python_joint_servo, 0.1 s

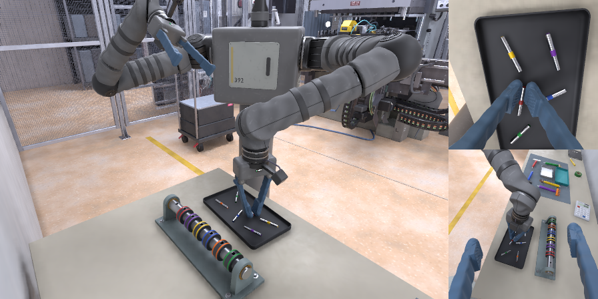R joints 64 48 -25 137 -118 95 -31, 417 -82 374, 39 74 -55, 92 -25 31, 124. L joints 98 27 -117 98 -106 78 85, 512 107 17, -2 -1 -100, 64 -77 0, 5. Camera 1095 233 480, -85 -30 -43, -32 95 -1
right.servo_j([1.109, 0.830, -0.440, 2.391, -2.054, 1.659, -0.548])
right.gripper.move(0.124)
left.servo_j([1.710, 0.473, -2.038, 1.714, -1.854, 1.359, 1.492])
left.gripper.move(0.005)

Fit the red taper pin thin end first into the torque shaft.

left.servo_j([1.734, 0.474, -2.040, 1.743, -1.873, 1.367, 1.521])
left.gripper.move(0.006)
